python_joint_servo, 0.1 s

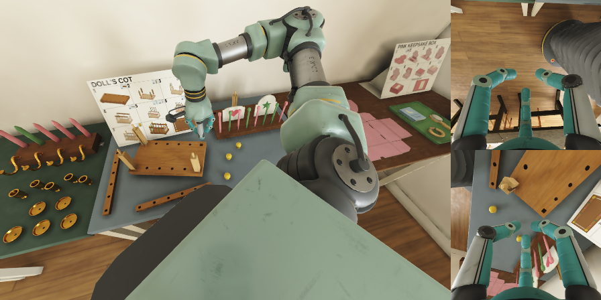R joints 108 57 -108 125 -113 97 -106, 398 -260 195, 0 2 -100, 79 -61 -2, 21, tips 0 -19 147, 16 9 147, -16 9 146. L joints 119 74 -92 123 -120 137 -89, 339 369 325, 0 0 -100, 0 -100 0, 38, tips 0 27 147, 23 -14 147, -23 -13 147. Torso joints 362. Base. Head -46 54. Camera 75 -52 607, 40 -42 -81, -72 -70 0
right.servo_j([1.886, 0.988, -1.883, 2.179, -1.965, 1.700, -1.851])
right.gripper.move(0.021)
right.move_thumb(0.000, -0.019, 0.147)
right.move_index(0.016, 0.009, 0.147)
right.move_middle(-0.016, 0.009, 0.146)
left.servo_j([2.084, 1.292, -1.601, 2.149, -2.092, 2.390, -1.559])
left.gripper.move(0.038)
left.move_thumb(0.000, 0.027, 0.147)
left.move_index(0.023, -0.014, 0.147)
left.move_middle(-0.023, -0.013, 0.147)
torso.move(0.362)
base.move(0.000, 0.000, 0.000)
head.move(-0.799, 0.948)

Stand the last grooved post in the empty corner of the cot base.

right.servo_j([1.903, 1.080, -1.911, 2.053, -1.990, 1.748, -1.826])
right.move_index(0.015, 0.009, 0.146)
left.move_middle(-0.023, -0.014, 0.147)
